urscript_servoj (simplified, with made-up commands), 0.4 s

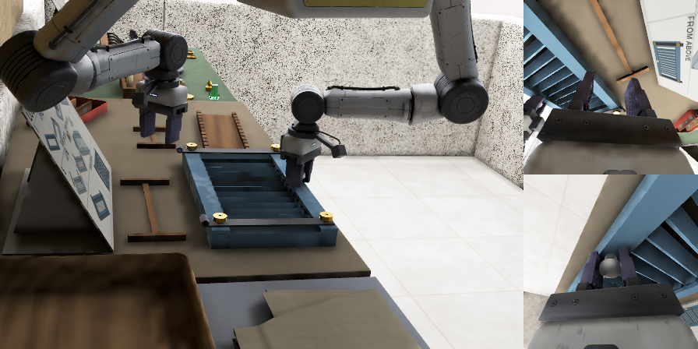R joints -5 30 -53 114 13 -86 32, 212 -134 854, 0 0 -100, -42 91 0, 28. L joints 19 41 -61 123 36 -93 6, 300 169 960, 0 0 -100, 87 50 0, 50. Torso joints 558. Base. Camera -943 766 1412, 77 -53 -36, -54 -84 9
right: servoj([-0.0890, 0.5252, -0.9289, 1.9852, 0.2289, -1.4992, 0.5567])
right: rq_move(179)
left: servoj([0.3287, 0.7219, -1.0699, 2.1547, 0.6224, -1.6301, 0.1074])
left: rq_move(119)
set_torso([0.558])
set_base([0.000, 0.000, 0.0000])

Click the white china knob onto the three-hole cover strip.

right: rq_move(130)
left: servoj([0.3278, 0.7219, -1.0705, 2.1538, 0.6215, -1.6289, 0.1072])
